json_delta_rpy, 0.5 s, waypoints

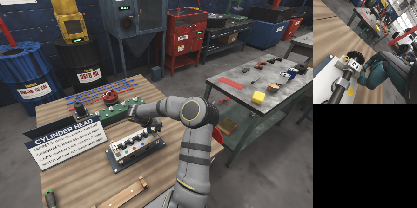R 452 -167 108, 0 0 -100, -17 -99 0, 4, tips 14 26 90, 15 48 92, 6 38 54. Base. Camera 10 113 753, 64 -41 -65, -54 -84 0

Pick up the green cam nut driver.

{"arm": {"position": {"x": 0.1, "y": -0.1, "z": -0.6}, "grip": 0.15, "thumb": {"thumb_x": 0.0, "thumb_y": -4.7, "thumb_z": 0.1}, "index": {"index_x": -1.0, "index_y": 8.2, "index_z": 0.2}, "middle": {"middle_x": 0.0, "middle_y": -1.0, "middle_z": 4.0}}, "base": {"forward": -0.1, "left": 0.0, "turn_left": 0.0}}
